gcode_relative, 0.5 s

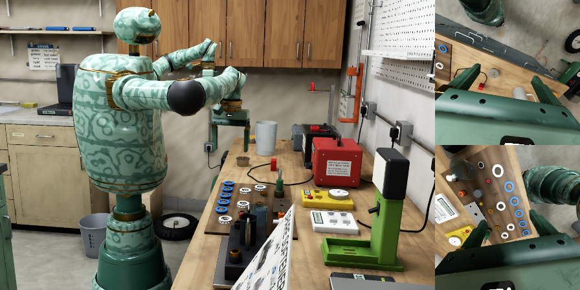R 373 -225 220, 1 0 -100, -95 31 -1, 90. L 309 341 310, 0 0 -100, 0 100 0, 110. Base. Camera 276 -1489 542, 4 97 -24, 100 -4 1

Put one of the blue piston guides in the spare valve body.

T1 G91 G1 X-21.5 Y-27.5 Z-107.9 A0.0 B0.2 C2.0 S57.0
